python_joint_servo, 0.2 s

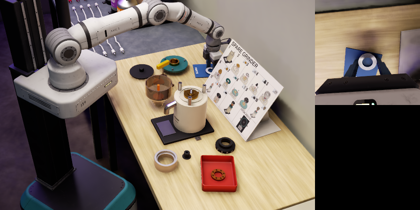R joints -64 78 48 0 54 9, 374 650 19, 1 0 -100, 82 -57 0, 54. Torso joints 574. Base. Camera 1201 -1017 1343, -43 63 -64, 82 57 0
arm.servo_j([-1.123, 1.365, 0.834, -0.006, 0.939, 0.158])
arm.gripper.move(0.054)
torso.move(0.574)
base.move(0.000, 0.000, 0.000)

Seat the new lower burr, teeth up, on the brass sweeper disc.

arm.servo_j([-1.123, 1.332, 0.864, -0.006, 0.941, 0.159])
arm.gripper.move(0.044)
